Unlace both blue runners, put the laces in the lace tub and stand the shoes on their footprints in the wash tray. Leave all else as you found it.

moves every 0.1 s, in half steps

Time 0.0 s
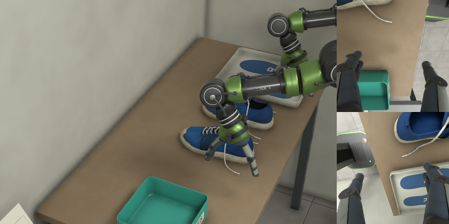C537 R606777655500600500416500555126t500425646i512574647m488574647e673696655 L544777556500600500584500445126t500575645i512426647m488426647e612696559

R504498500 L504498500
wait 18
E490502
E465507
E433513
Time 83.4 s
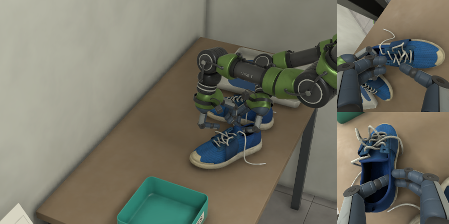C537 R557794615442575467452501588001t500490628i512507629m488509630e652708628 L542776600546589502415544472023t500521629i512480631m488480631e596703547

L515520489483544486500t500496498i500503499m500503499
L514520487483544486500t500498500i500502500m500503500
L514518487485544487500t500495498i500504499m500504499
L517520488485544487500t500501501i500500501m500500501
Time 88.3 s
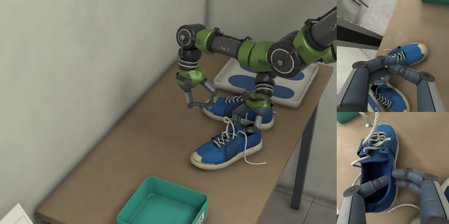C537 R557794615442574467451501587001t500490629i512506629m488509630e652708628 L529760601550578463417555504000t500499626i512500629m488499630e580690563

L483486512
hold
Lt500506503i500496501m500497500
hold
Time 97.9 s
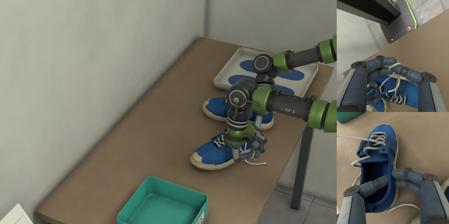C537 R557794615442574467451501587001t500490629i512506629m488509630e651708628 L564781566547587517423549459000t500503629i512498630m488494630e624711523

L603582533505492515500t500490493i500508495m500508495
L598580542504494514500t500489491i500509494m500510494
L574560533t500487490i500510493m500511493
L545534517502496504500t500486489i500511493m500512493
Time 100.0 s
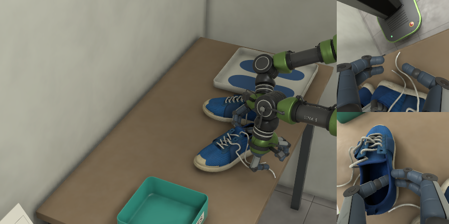C537 R557794614442574467451500587000t500490629i512505629m488509631e652708628 L579793572539590521422544457034t500527630i512476630m488475631e633710514

hold
L502494504
L500478504
L493460508
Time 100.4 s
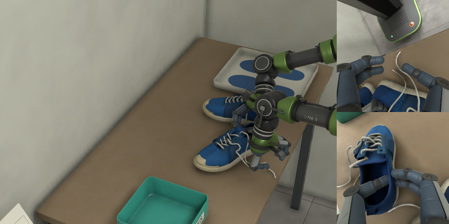C537 R557794614442574467451500587000t500490629i512505629m488509631e652708628 L579793573539590520422544457034t500526630i512475630m488475631e633710514

L473446519
L449440532502500499500
L419440550
L401448562503502497500
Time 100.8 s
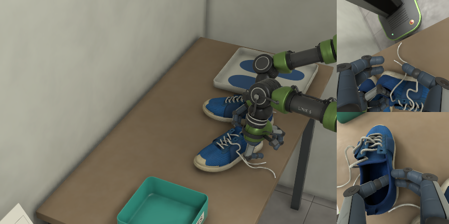C537 R557794614442574467451500587000t500490629i512505629m488509631e651708628 L573783577539589521422545457034t500526630i512475630m488475631e629711518

L388460572
L384472579503502497500
L382482579
L380488580501500497500
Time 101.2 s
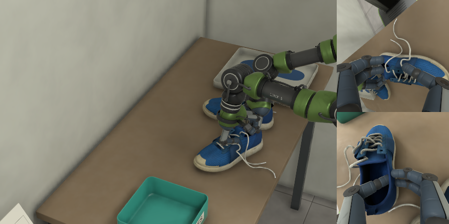C537 R557794614442574467451500587000t500490629i512505629m488509631e652708628 L555778589542588522422547458034t500526630i512475630m488475631e613710531

L379490581502500499500
L387490575504500498500
L421492553
hold
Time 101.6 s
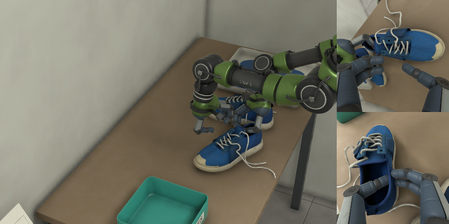C537 R557794614442574467451500587000t500490629i512505629m488509630e652708627 L538777600543587523423549459034t500526630i512475630m488475631e595704544

hold
L496498502
L500500500
hold
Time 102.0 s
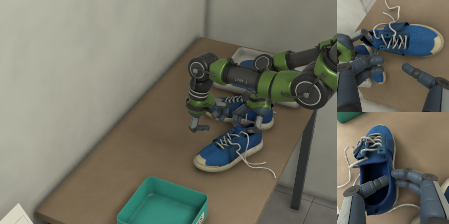C537 R557794614442574467451500587000t500490629i512505629m488509631e652708628 L535777602543587523423549459034t500526630i512475630m488475631e593703546

Lt500499500i500501500m500501500
L512508488496506506500t500491500i500509500m500509500
L533518470492516512500t500488500i500512500m500512500
L549530454490522518500t500497498i500502499m500502499
L556534449489526520500t500491495i500506497m500507497
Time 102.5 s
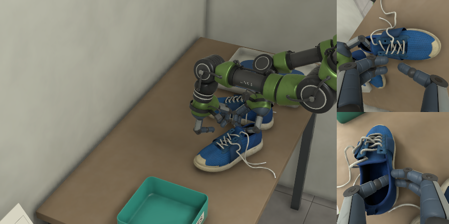C537 R557794614442574467451500587000t500490629i512505629m488509631e652708627 L538779598540590518418543463017t500518629i512484630m488483631e598705543

L551536457490522518500t500499500i500501500m500501500
L540538471492516512500t500492497i500507498m500507498
L528538485495510509500t500489494i500509496m500509496
L520538495t500500501i500500501m500501500
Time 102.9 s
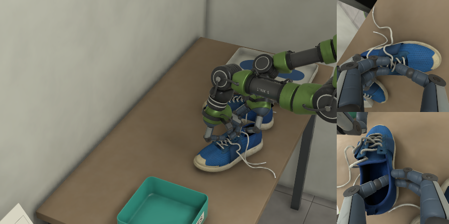C537 R557794614442574467451500587000t500490629i512505629m488509631e652708628 L545785592533594510411535470006t500511626i512488628m488488628e606708538

L513530501t500497500i500503500m500504500
L509520500t500506506i500497504m500497504
Lm500498502
hold
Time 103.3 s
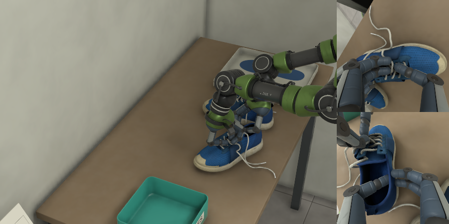C537 R557794614442574467451500587000t500490629i512505629m488509631e652708628 L547789592533594509411534470007t500512629i512488630m488489630e607708537

hold
Lt500500501i500501500m500501500
Lt500496500i500505500m500505500
hold
Lt500495500i500505500m500505500
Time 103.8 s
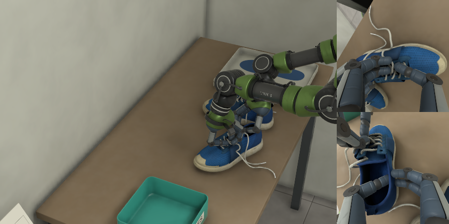C537 R557794614442574467451500587000t500490629i512505629m488509631e652708628 L547789592532594509411534470003t500510629i512491631m488490631e607708537

Lt500495500i500505500m500505500
Lt500495500i500505500m500505500
Lt500495500i500505500m500506500
Lt500495500i500505500m500501499
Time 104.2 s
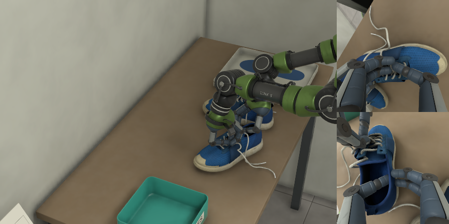C537 R557794614442574467451500587000t500490629i512505629m488509631e652708628 L547789592532594510411534471000t500506630i512496631m488492632e607708537

Lt500496497i500503498m500504497
Lt500489492i500508494m500510494
Lt500484487i500513491m500515491
Lt500484487i500513491m500516491
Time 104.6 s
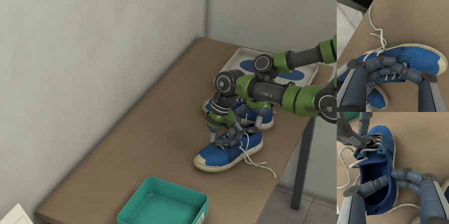C537 R557794614442574467451500587000t500490629i512505629m488509631e652708628 L547789592533594510411534470000t500503628i512498630m488493630e607709537

hold
hold
Lt500488490i500511493
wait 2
L504496505500508500500
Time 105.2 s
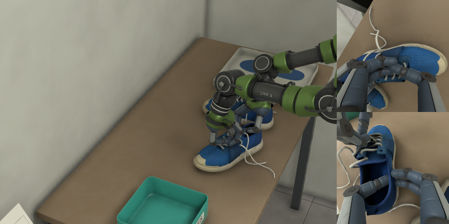C537 R557794614442574467451500587000t500490629i512505629m488509631e652708628 L547789592532594509411534470000t500501627i512500629m488496630e607708537

L508490512500520500500
L514488520502532499500
L515490524502540499500
L518496525500542500500
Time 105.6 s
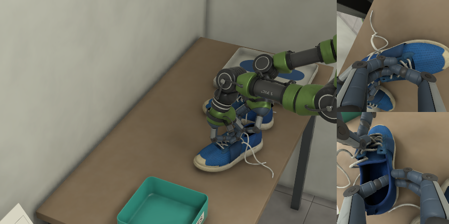C537 R557794614442574467451500587000t500490629i512505629m488509631e652708628 L548788594533594506408534481000t500501627i512500629m488496629e607708538

L518500525500542500500
L515502519500534500500
hold
hold
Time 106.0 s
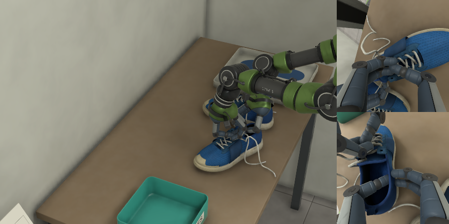C537 R557794614442574467451500587000t500490629i512505629m488509631e652708628 L551788597534594498406534502000t500501627i512500629m488496629e607708539

L503502503500504500500
hold
hold
hold
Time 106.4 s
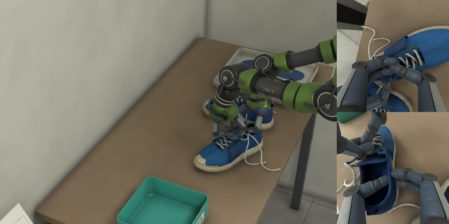C537 R557794614442574467451500587000t500490629i512505629m488509631e652708628 L551788598534594498406534504000t500501627i512500629m488496629e607708539

hold
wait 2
Lt500490492i500508494m500509494
Lt500502498i500496499m500498498
L500502500t500513501i500482501m500488500
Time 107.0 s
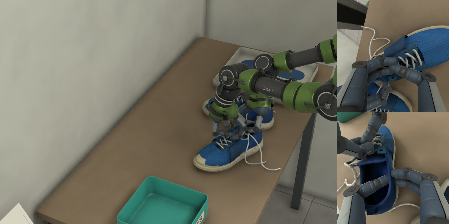C537 R557794614442574467451500587000t500490629i512505629m488509631e652708628 L551788598534594498406534504000t500502626i512499629m488496629e607708539

Lt500523503i500478501m500483501
Lt500525504i500481502m500481502
L502500499t500522502i500488501m500478503
Lt500516501m500478503
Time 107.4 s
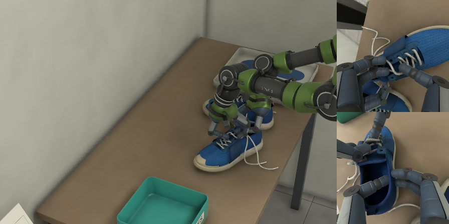C537 R557794614442574467451500587000t500490629i512505629m488509631e652708628 L550788598534594498406534504020t500520628i512479630m488487627e607708539

Lt500515502m500478504
Lm500482504
Lt500501501i500502500m500495504
Lt500492498i500506498m500506501
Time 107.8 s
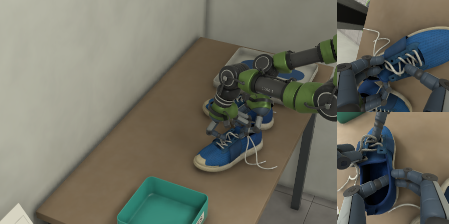C537 R557794614442574467451500587000t500490629i512505629m488509631e652708628 L551788598534594498406534503043t500532628i512476630m488467630e607708539

Lt500483494i500510496m500518496
Lt500480491i500513494m500519494
Lt500488495i500508497m500512496
L498500501500500500500t500497501i500504500m500511498
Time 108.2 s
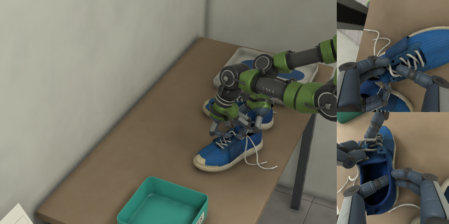C537 R557794614442574468452500588000t500490629i512505629m488509631e652708628 L551788598534594498406534504014t500513621i512487626m488478629e607708539

Lt500503505i500500503m500509499
L496494502t500504505i500498503m500508499
L498478501t500504503m500507499
L496464502500494500500t500503502i500499501m500507499
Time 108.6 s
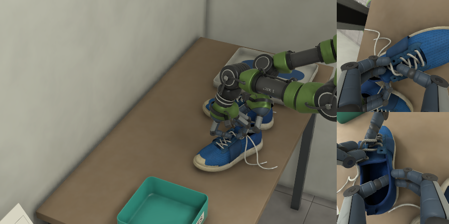C537 R557794614442574468452500588000t500490629i512505629m488509631e652708628 L552787598535594498406535504016t500516626i512487629m488479631e608708539

L487452501501486497500t500502502i500499501m500505499
L480454500502476495500t500509503i500488502m500492501
L474462501501466493500
L469472503500458491500i500490501
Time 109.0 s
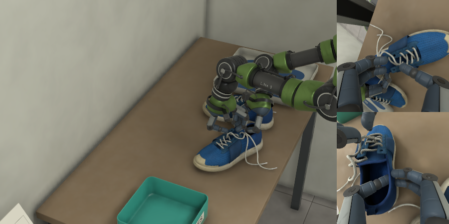C537 R557794614442574468452500588000t500490629i512505629m488509631e652708628 L549780598536593502407536494027t500523629i512479630m488479630e607708539

L462482504502454490500
L460488505502452490500t500501500
L458492504502452490500
L458496504502450490500
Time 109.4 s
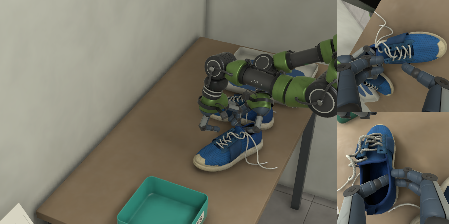C537 R557794614442574468452500588000t500490629i512505629m488509631e652708627 L543778599539591513414542471034t500526630i512475631m488475631e601706542

L456496504503450492500
L464498503501458493500
L477498502500472496500
hold
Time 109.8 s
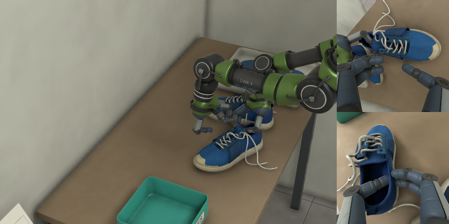C537 R557794614442574468452500588000t500490629i512505629m488509631e652708627 L537777600539589524425545452034t500526630i512475631m488475631e596705544

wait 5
L501500502
hold
hold
L510512498507496515500t500492500i500508500m500508500
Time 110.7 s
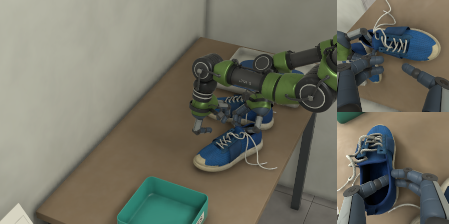C537 R557794614442574468452500588000t500490629i512505629m488509631e652708627 L536777600539589524426546450034t500526630i512475631m488475631e596704544

L520526491512492527500t500494500i500504500m500504500
L528538485519488537500t500495498i500504499m500504499
L530540484520488539500t500497500i500503500m500503500
L526540490517490534500t500495500i500505500m500505500
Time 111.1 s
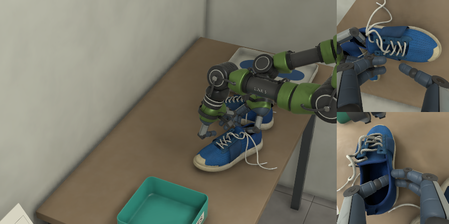C537 R557794614442574468452500588000t500490629i512505629m488509631e652708627 L539782599522592533422537450023t500520629i512480630m488480630e607709536

L520540500513492525500
L515542509t500495500i500505500m500505500
L510542513503498507500t500497498i500502499m500503499
L505530511t500491495i500507497m500507497
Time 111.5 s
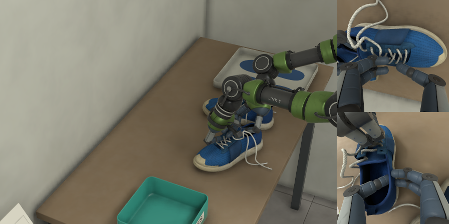C537 R557794614442574467452500587000t500490629i512505629m488509631e652708628 L542788599511592538420531449013t500515629i512485630m488485631e613710532

Lt500498499i500501499m500502499
Lt500495498i500504499m500504498
Lt500495498i500504499m500504498
L503504501t500496499m500503499
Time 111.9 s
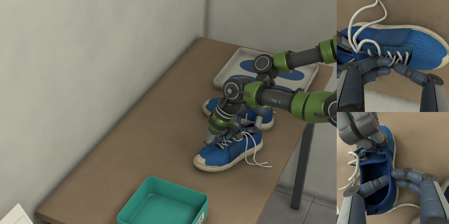C537 R557794614442575468452500588000t500490629i512505629m488509631e652708628 L542791600510592539420531449003t500510626i512488628m488490628e612710533

Lt500498500i500502500
Lt500500501i500501501m500500501
Lt500501502i500500502m500499502
Lt500500501i500501501m500500501
Lt500494497i500505498m500505498
Lt500489493i500510495m500510495
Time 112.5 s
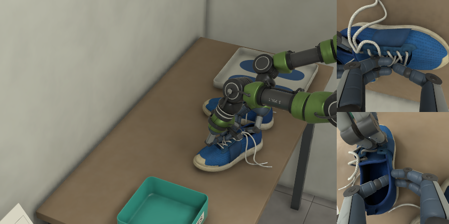C537 R557794614442575468452500588001t500490629i512505629m488509631e652708628 L542791600510592539420531449000t500507626i512491628m488493628e612710533

Lt500488492i500511495m500510495
Lt500488493
Li500509497m500505498
Li500509496
Lt500488493i500510496m500505498
Lt500488492
Lm500505497
L503500503t500487492i500510495m500506497
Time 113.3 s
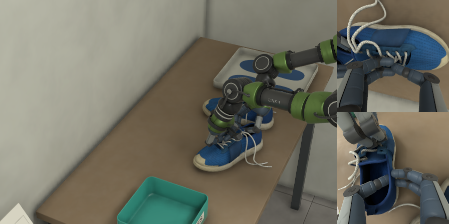C537 R557794614442575468452500588001t500490628i512505629m488509631e652708628 L541791600510592539420531449000t500505626i512494628m488499627e612710533

hold
hold
Lt500487491i500511495
Lm500506496
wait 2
L503500503i500511494
L503498501
L502496499
L501496497
L500494496
L499492494t500487490i500512494m500507496
